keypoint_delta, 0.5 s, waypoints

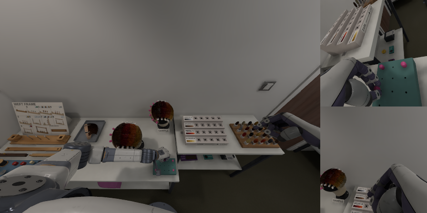R 366 336 231, -57 76 32, 18 -26 95, 0, tips 21 44 81, 18 48 125, 6 44 75, -10 40 66, -22 39 59. L 31 797 280, 5 100 2, -86 5 -50, 4, tips 16 -36 125, 24 -55 125, 6 -54 126, -10 -40 61, -21 -40 55. Base. Head 13 44. Camera 857, 0 70 72, 100 0 0

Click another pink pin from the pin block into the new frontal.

R500500500t500500500i500500500m500500500r500500500l500500500 L462441472527499523518494519t499491497i499505498m500505497r500499497l500500497
